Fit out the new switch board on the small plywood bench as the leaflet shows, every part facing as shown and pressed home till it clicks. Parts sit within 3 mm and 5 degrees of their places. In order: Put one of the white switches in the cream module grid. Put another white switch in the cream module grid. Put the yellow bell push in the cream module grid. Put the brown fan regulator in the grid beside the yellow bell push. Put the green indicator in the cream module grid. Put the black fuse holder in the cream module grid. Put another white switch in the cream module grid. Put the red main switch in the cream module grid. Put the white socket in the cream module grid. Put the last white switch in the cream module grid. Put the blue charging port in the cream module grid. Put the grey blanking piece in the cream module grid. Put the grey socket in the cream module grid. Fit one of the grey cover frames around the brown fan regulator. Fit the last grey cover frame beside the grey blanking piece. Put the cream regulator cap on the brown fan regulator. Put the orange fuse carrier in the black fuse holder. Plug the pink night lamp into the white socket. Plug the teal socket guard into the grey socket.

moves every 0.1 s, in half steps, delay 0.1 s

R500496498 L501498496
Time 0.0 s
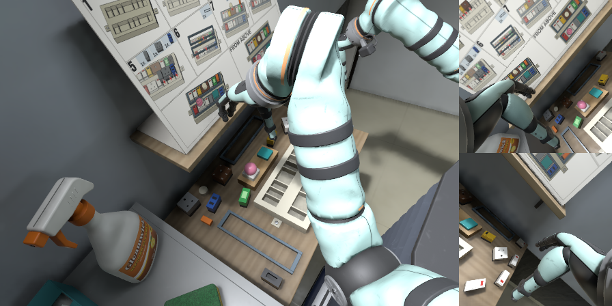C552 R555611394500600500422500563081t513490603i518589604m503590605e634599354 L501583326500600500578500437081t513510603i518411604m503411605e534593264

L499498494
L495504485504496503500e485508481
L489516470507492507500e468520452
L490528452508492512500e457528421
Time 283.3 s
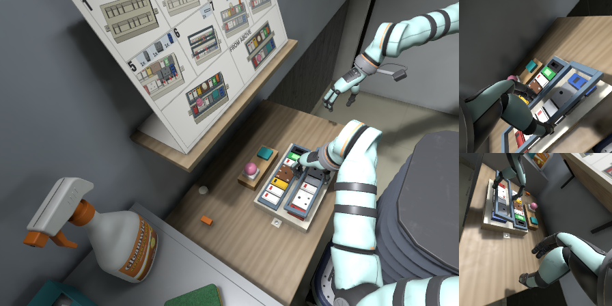C552 R568638389500600500402500481044t513511604i518568605m504567605e661591414 L539648335512599489582484445054t513494605i518428606m504428605e541624256

L498504498
hold
L500498498
hold
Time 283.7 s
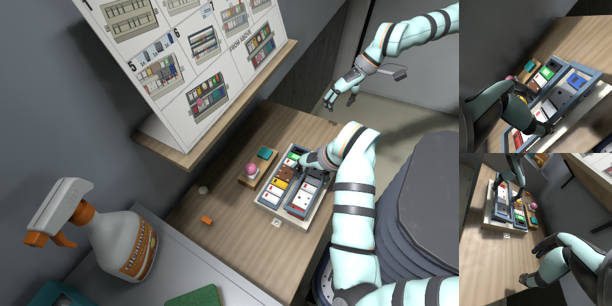C552 R568638389500600500402500481044t513511604i518568605m504567605e661591414 L539650335512599489582484445054t513494605i518428606m504428605e540624256

hold
L501500496
L501502496502502500500
L501502496
L501504496
L501504496
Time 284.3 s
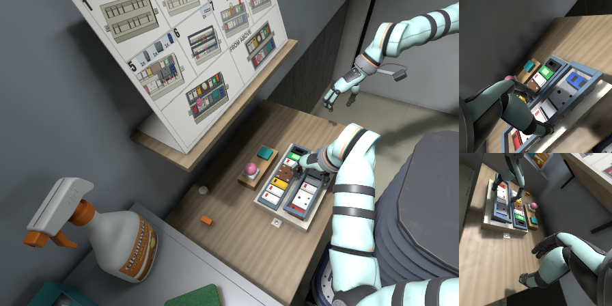C552 R568638389500600500402500481044t513511604i518568605m504567605e661591414 L539651335512599490582485444054t513494605i518428606m504428605e540624255

L500504498
L500504498
L500504498
L499504496
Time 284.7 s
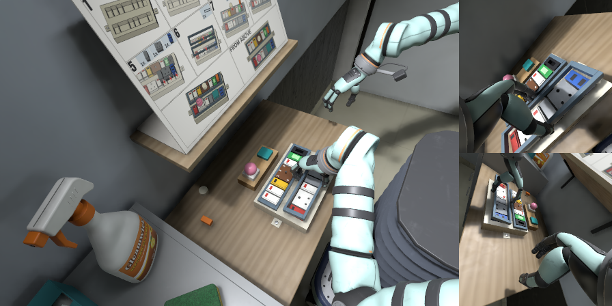C552 R568638389500600500402500481044t513511604i518568605m504567605e661591414 L539652335512599490582485444054t513494605i518428606m504428605e540623254

L497500493
L497498493
L499498496502500498500
L499500496
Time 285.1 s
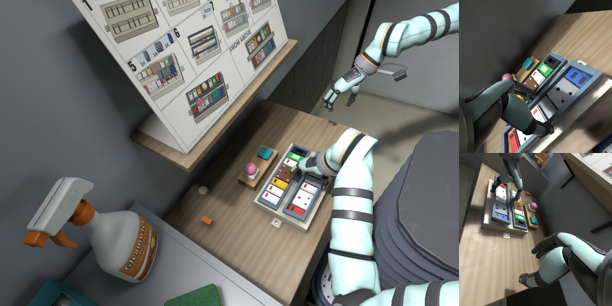C552 R568638389500600500402500481044t513511604i518568605m504567605e661591414 L538653334512599490582484444054t513494605i518428606m504428605e539623254

L499500496502500498500
L503500496504500499500
L505500495
L507500495503500505500
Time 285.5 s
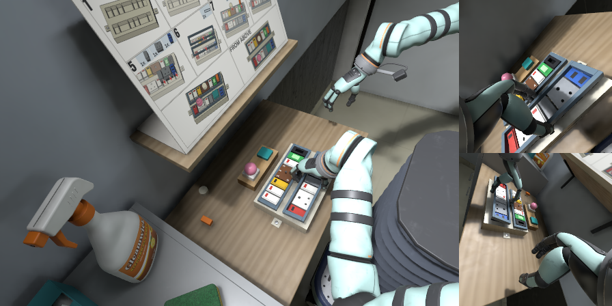C552 R568638389500600500402500481044t513511604i518568605m504567605e661591414 L538654334513599492581485444054t513494605i518428606m504428605e539623252

L507500495508500512500
L507502495512500514500
L505506495512500514500
L503506496508500512500
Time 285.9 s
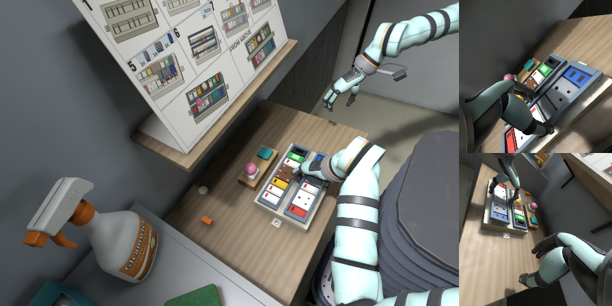C552 R568638389500600500402500481044t513511604i518568605m504567605e661591414 L539654334506600497582494443054t513494605i518428606m504427605e539623250

hold
L502498498502500502500
L500498498
L500498498
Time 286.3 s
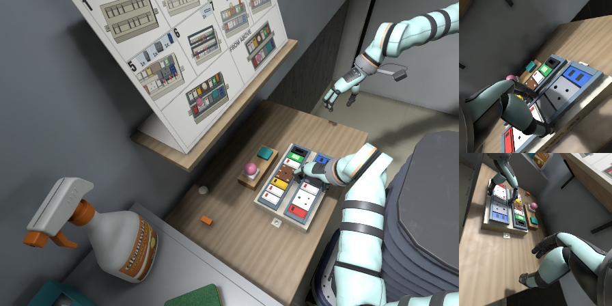C552 R568638389500600500402500481044t513511604i518568605m504567605e661591414 L539655334500600501582500443054t513494605i518428606m504428605e539623248

hold
hold
L500500498e492494501
L500502498
L500502498
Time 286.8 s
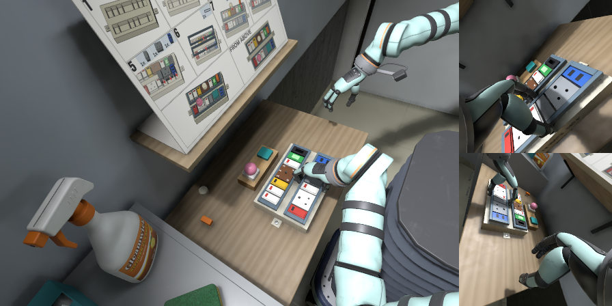C552 R568638389500600500402500481044t513511604i518568605m504567605e661590414 L539656334500600501582501443054t513494605i518428606m504428605e538623248

Lt499479497m500508499
hold
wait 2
L501498496t500485499i500510500m500506500
Lt500495500i500503500m500502500
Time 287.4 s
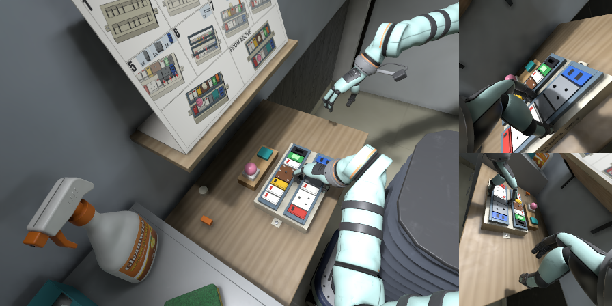C552 R568638389500600500402500481044t513511604i518568605m504567605e661590414 L539656334500600501582501443054t512494605i518428606m504427605e538622248

Lt500501500i500499500m500499500
L500498498t500501500i500499500m500499500
Lt500502500i500498500m500498500
Lt500502500i500498500m500498500
Lt500503500i500497500m500497500
Li500498500
hold
L500492498
L500486498
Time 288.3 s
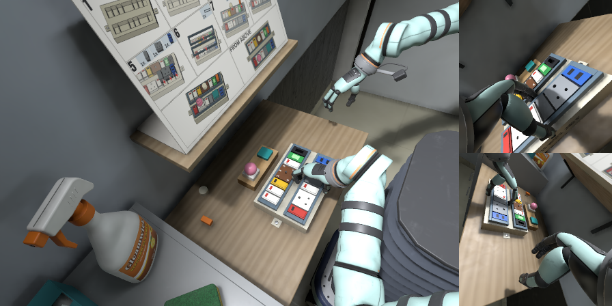C552 R568638389500600500402500481044t513511604i518568605m504567605e661590414 L539657334500600501582501443063t513499605i518423606m504423606e538622248

L501484496
L501484496i500499500
L500484498
L502486498498498500500
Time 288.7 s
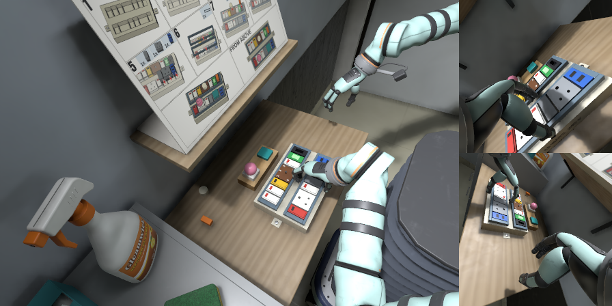C552 R568638389500600500402500481044t513511604i518568605m504567605e661590414 L539654333500600501582501443064t513499605i518423606m504423606e538623248

hold
hold
hold
Lt500495500i500504500m500505500
Lt500490500i500510500
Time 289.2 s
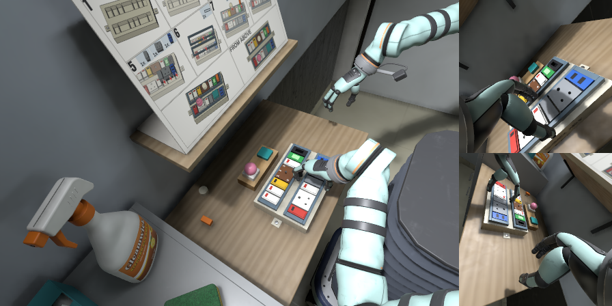C552 R568638389500600500402500481044t513511604i518568605m504567605e661590414 L539652333500600500583500444064t513499605i518422606m504423606e539623249

L500500498t500495500m500505500
Lt500496500i500503500m500505500
L500502498t500499500m500501500
L500506498t500494500i500503500m500502500
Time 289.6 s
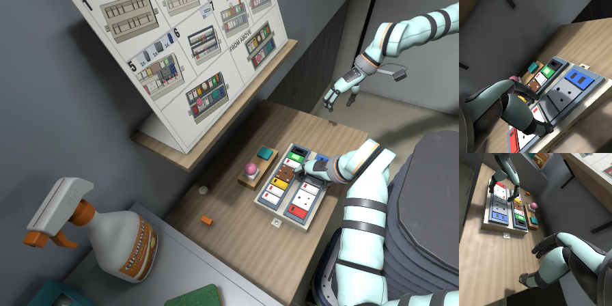C552 R568638389500600500402500481044t513511604i518568605m504567605e661590414 L539653333500600500583500444050t513492605i518431606m504429606e539623249

L499508496t500499500i500502500m500503500
L499508496t500496500i500502500
L500508498t499500500
L502512498500500500500
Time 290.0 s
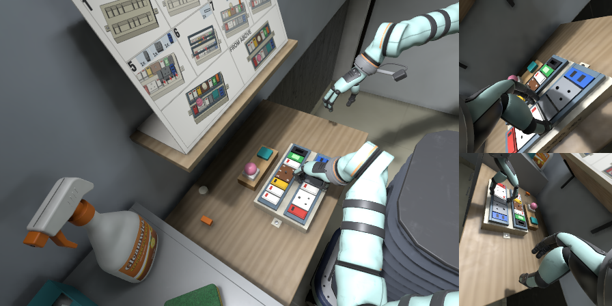C552 R568638389500600500402500481044t513511604i518568605m504567605e661590414 L539654333500600500583500444045t513489605i518433606m504431605e539623248

L503516496i500499500m500502500
L501520496
L501522496t501500500m500503500
Li500499500
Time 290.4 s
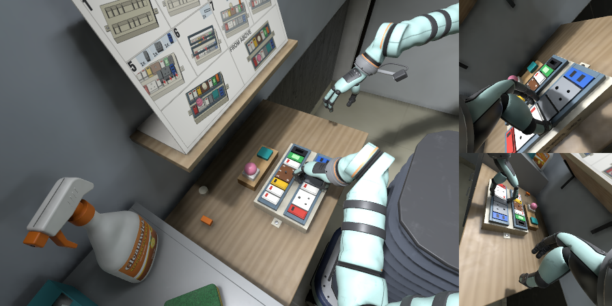C552 R568638389500600500402500481044t513511604i518568605m504567605e661591414 L539655334499600501583502444045t512489604i518433605m503431605e539623248

L501516496
L501512496m500504501
L501506496i500498500e494498499
L503502496
L503498494t501499500
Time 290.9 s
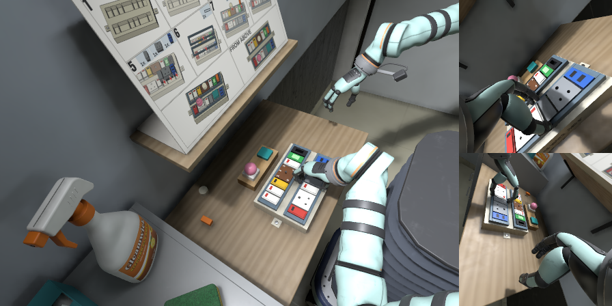C552 R568638389500600500402500481044t513511604i518568605m504567605e661591414 L539655334499600501583501444045t513489604i518433605m503431605e538623249

L503494494m500504500
L503490496t500499500i500501500
Lm500505499
Lm500501500
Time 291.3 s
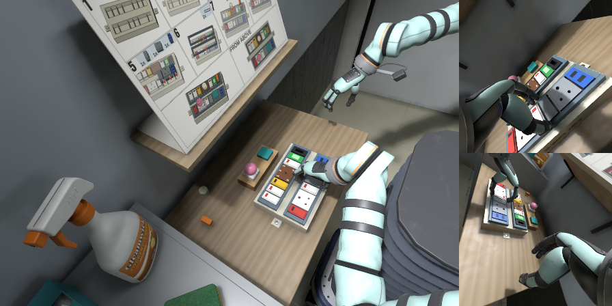C552 R568638389500600500402500481044t513511604i518568605m504567605e661591414 L539654333500600500583500444044t513489604i518431605m503433606e539623249

Lm500498500
Lt500501500
L500494498t500497500i500503500m500502500
L501480496t500496500
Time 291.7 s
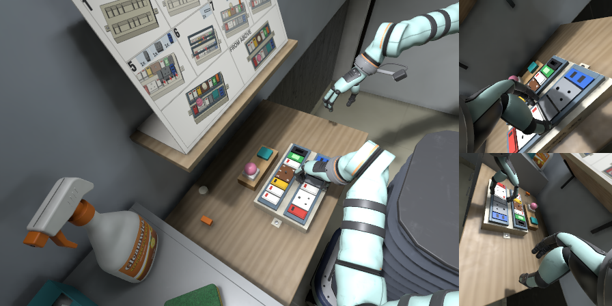C552 R568638389500600500402500481044t513511604i518568605m504567605e661590414 L539654333500600500583500444043t513489604i518432605m503433605e539623249

L496468497502500500500t500489499i500506499m500505499
L478460500t500497500i500502500m500501500
L457460503502500502500t500502500e473486505
L430474504e451472500
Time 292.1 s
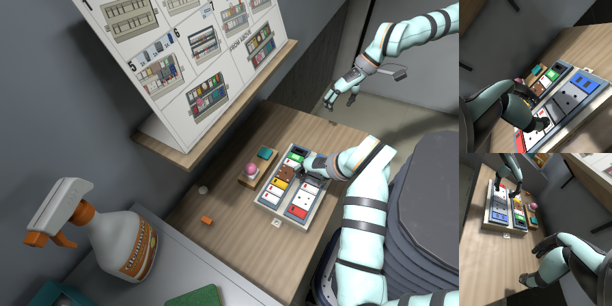C552 R568638389500600500402500481044t513511604i518568605m504567605e661590414 L537648333500600501583501444031t513481604i518437605m503437605e539623249

L410488506502500502500i500499500m500499500e443462492
L402496505501500504500t500501500e443458488
L400496505503500505500
L402496505503500505500
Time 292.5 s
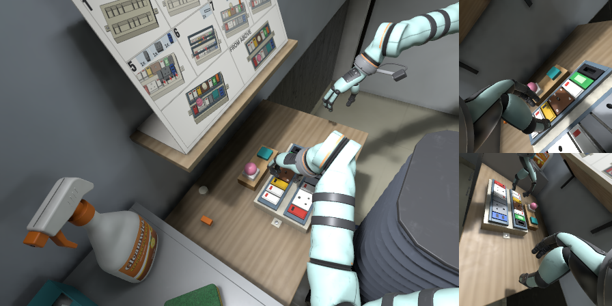C552 R568638389500600500402500481044t513511604i518568605m504567605e661590414 L519645335498600502583503444037t513486604i518436605m503436605e528616248

L404496505505500505500
L403498507507500507500
L401496507508500510500e466466496
L402496505508500512500e470468499
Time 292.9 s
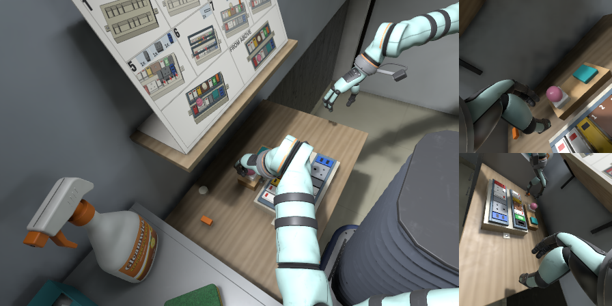C552 R568638389500600500402500481044t513511604i518568605m504567605e661590414 L497645337494600505583507444037t513485604i518436605m503436605e519608247

L404498505508500514500e477472502
L404498505510500514500
L408500504508500512500
L420510504
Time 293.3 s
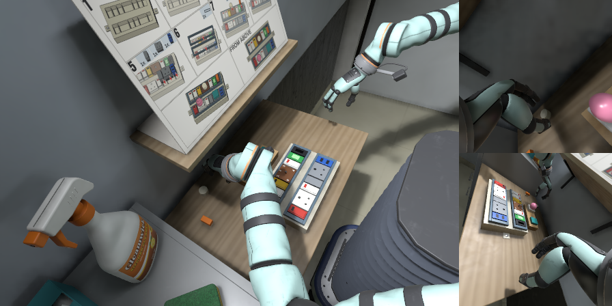C552 R568638389500600500402500481044t513511604i518568605m504567605e661590414 L475645339486598510582518445037t513486604i518436605m503436605e513601247

L436522505500500498500
L463530504494500491500
L486530502490500488500
L498522500492500488500
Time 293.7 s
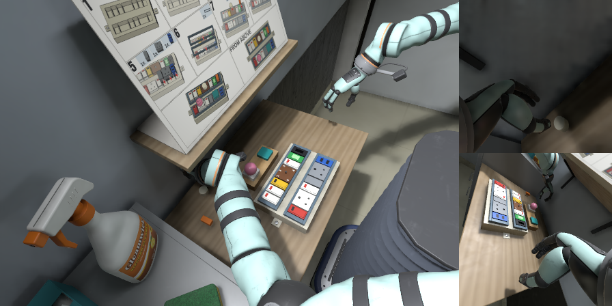C552 R568638389500600500402500481044t513511604i518568605m504567605e661590414 L460649340487599509582516445037t513485604i518436605m503436605e511598253

L502512498
L502502498498500498500
hold
hold
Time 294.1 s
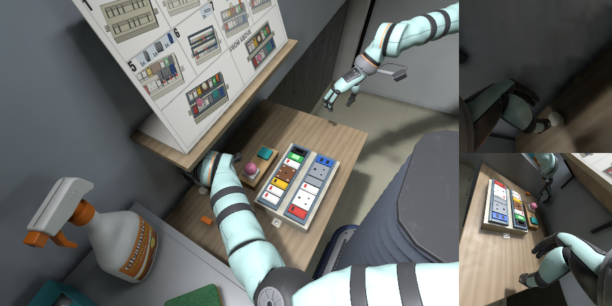C552 R568638389500600500402500481044t513511604i518568605m504567605e661590414 L460653340493600505582509444037t513485604i518436605m503436605e510597256

hold
hold
L502504498
L502512498498500498500
L502518498497500495500
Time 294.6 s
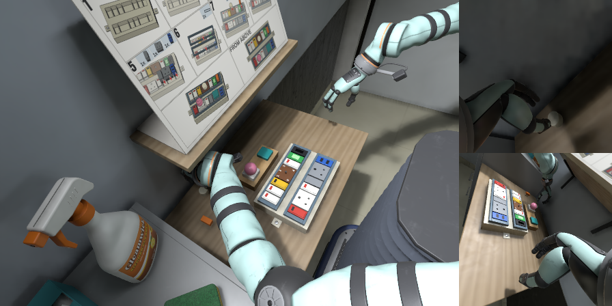C552 R568638389500600500402500481044t513511604i518568605m504567605e661590414 L460654340493600505583509444037t513485604i518436605m503436605e511597257

L502522500497500495500
L502526500497500495500
L500526498497500495500
L502522498497500495500
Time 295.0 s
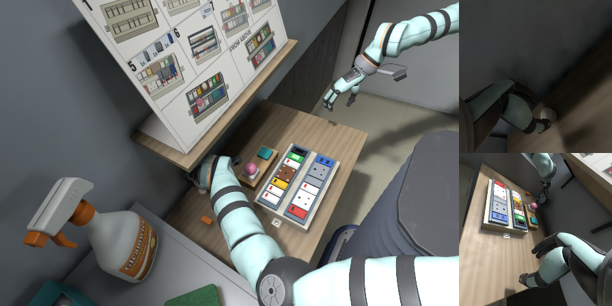C552 R568638389500600500402500481044t513511604i518568605m504567605e661590414 L460660340497600502583504444037t513485604i518436605m503436605e511598260

L502518498497500495500
L500512498
L500506498
L502502498500500500500
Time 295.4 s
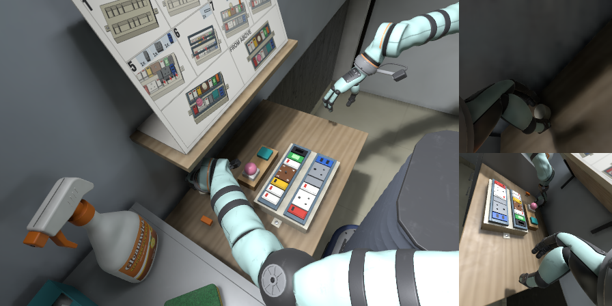C552 R568638389500600500402500481044t513511604i518568605m504567605e661590414 L460664340500600500583501444037t513485604i518436605m503436605e512599263

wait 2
L500496498
Lt500497500i500502500m500503500
Lt500495500i500504500m500505500
Li500504500m500505500
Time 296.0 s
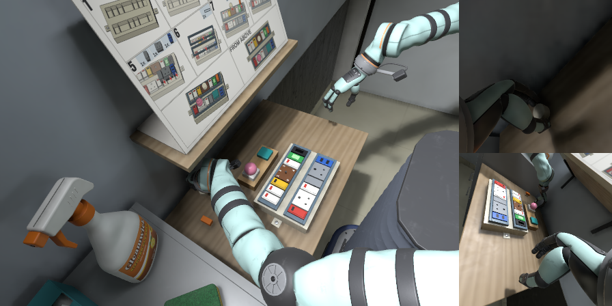C552 R568638389500600500402500481044t513511604i518568605m504567605e661590414 L460665340500600500583500444035t513484604i518437605m503437605e513599263

Lt500496500i500504500m500505500
Lt500496500i500504500m500505500
Li500504500m500505500
Lt500501500i500504500m500501500
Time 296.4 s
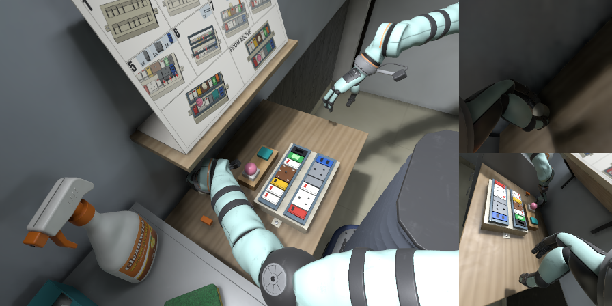C552 R568638389500600500402500481044t513511604i518568605m504567605e661590414 L460664340500600500583500444025t513480604i518442605m503443606e513599263

Li500504500
Lt500496499i500501500m500502499
Lt501489498i500503499m500504499
hold
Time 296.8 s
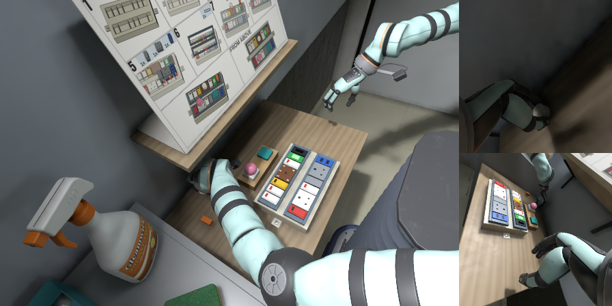C552 R568638389500600500402500481044t513511604i518568605m504567605e661590414 L460664340500600500583500444024t513480604i518444605m503444605e513599263

Lt500489498i500505499m500504499
Li500506498m500505498
Lt500489497i499507498m500506498
hold
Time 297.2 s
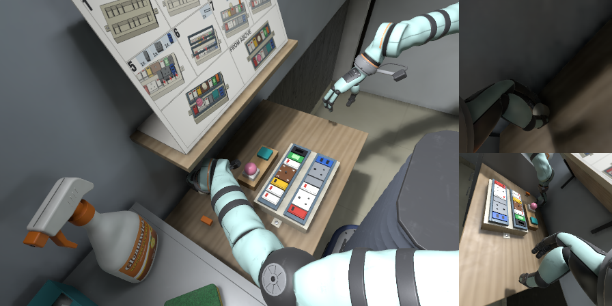C552 R568638389500600500402500481044t513511604i518568605m504567605e661590414 L460664340500600500583500444022t513478604i518444605m503444605e513599263

L500494498
L502482498503500505500
L503468496508500512500e492496474
L503454496511500516500
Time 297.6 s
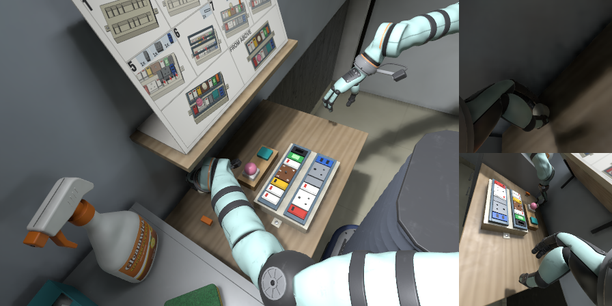C552 R568638389500600500402500481044t513511604i518568605m504567605e661590414 L460662340497600502583504444021t513479604i517444605m503445605e512599262

L505442495515502521500t501488497
L511428496518502525500t501486497i500508498m501506498
L519424497518504525500t501485496i500509498m501507498
L545444500506516513500t501484496
